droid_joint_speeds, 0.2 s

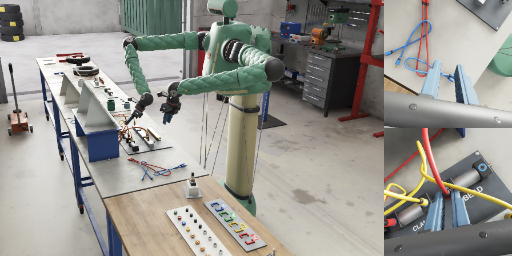R joints 89 26 -126 111 36 -76 126, 736 -82 919, 60 -22 -77, -34 -94 0, 12. L joints 110 76 -125 117 98 -58 -33, 657 417 1096, 12 -31 -94, -93 -36 0, 22. Torso joints 847. Base. Camera 1396 2229 1866, -41 -83 -38, -90 43 2

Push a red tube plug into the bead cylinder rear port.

[-0.03, 0.01, -0.01, -0.18, -0.01, 0.15, -0.09, 1.00, 0.00, 0.00, 0.00, 0.00, 0.00, 0.00, 0.00, 0.80, -0.002, 0.000, 0.000, 0.00]
